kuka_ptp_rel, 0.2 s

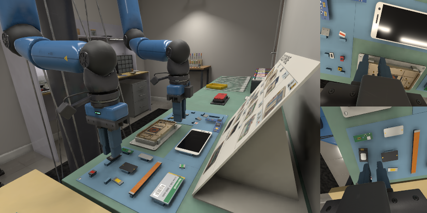R joints 2 -11 98 0 -86 -92, 360 -223 50, 0 0 -100, 100 0 0, 17. L joints -27 6 80 -2 -87 28, 427 45 55, 0 3 -100, 2 -100 -3, 24. Torso joints 831. Base. Camera 666 -489 282, -49 82 -30, 86 50 -4

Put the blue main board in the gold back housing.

R: PTP_REL {A1 0.05, A2 -0.04, A3 0.04, A4 0.01, A5 0.01, A6 -0.05}
L: PTP_REL {A1 6.53, A2 2.52, A3 -3.25, A4 -1.57, A5 0.26, A6 -5.50}
